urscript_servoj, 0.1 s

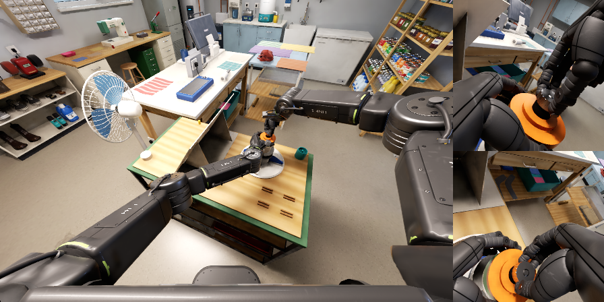R joints 100 33 -119 74 -92 49 -139, 644 -194 211, -19 -2 -98, 98 9 -19, 18, tips 9 24 104, 20 54 105, 4 54 105, -8 34 49, -18 34 44. L joints 53 -7 -79 56 -23 -41 161, 642 -192 172, 47 -81 -36, -86 -50 0, 65, tips 12 -2 105, 18 -79 105, 3 -80 105, -11 -77 102, -24 -76 91. Torso joints 852. Base. Head 0 49. Camera 134 -1 669, 66 0 -75, 0 -100 0
servoj([1.7487, 0.5682, -2.0759, 1.2941, -1.6140, 0.8546, -2.4259]) # right
rq_move(198) # right
set_thumb([0.009, 0.024, 0.104]) # right
set_index([0.020, 0.054, 0.105]) # right
set_middle([0.004, 0.054, 0.105]) # right
set_ring([-0.008, 0.034, 0.049]) # right
set_little([-0.018, 0.034, 0.044]) # right
servoj([0.9306, -0.1143, -1.3767, 0.9793, -0.4055, -0.7124, 2.8068]) # left
rq_move(48) # left
set_thumb([0.012, -0.002, 0.105]) # left
set_index([0.018, -0.079, 0.105]) # left
set_middle([0.003, -0.080, 0.105]) # left
set_ring([-0.011, -0.077, 0.102]) # left
set_little([-0.024, -0.076, 0.091]) # left
set_torso([0.852])
set_base([0.000, 0.000, 0.0000])
set_head([-0.0018, 0.8484])

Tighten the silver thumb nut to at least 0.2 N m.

servoj([1.7745, 0.5412, -2.1171, 1.3088, -1.6737, 0.9052, -2.1795]) # right
rq_move(247) # right
set_thumb([0.016, 0.050, 0.094]) # right
set_index([0.018, 0.041, 0.101]) # right
set_middle([0.004, 0.040, 0.099]) # right
servoj([0.9305, -0.1145, -1.3767, 0.9801, -0.4052, -0.7137, 2.8062]) # left
rq_move(96) # left
set_thumb([0.013, -0.011, 0.105]) # left
set_index([0.018, -0.074, 0.106]) # left
set_middle([0.003, -0.076, 0.105]) # left
set_ring([-0.011, -0.075, 0.102]) # left
set_little([-0.024, -0.076, 0.092]) # left
set_base([0.000, 0.000, 0.0001])
set_head([0.0000, 0.8484])
